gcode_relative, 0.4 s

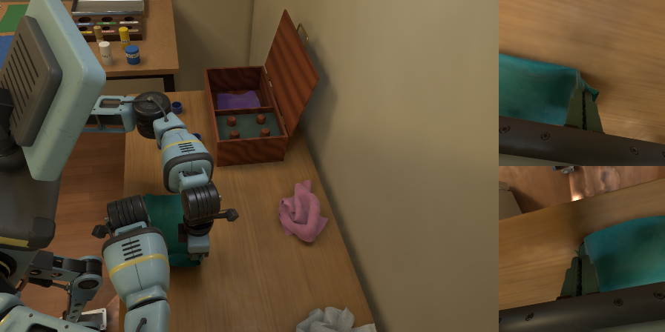R 368 -101 70, 8 1 -100, 1 100 1, 4. L 481 -98 66, -10 -4 -99, -3 -100 4, 2. Base. Camera 460 -595 959, 18 64 -74, 98 -19 7

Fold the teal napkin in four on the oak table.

T1 G91 G1 X0.2 Y30.0 Z29.9 A-1.4 B0.1 C-0.5 S3.4
T2 G91 G1 X0.3 Y27.4 Z27.2 A-1.8 B-0.4 C0.0 S2.5
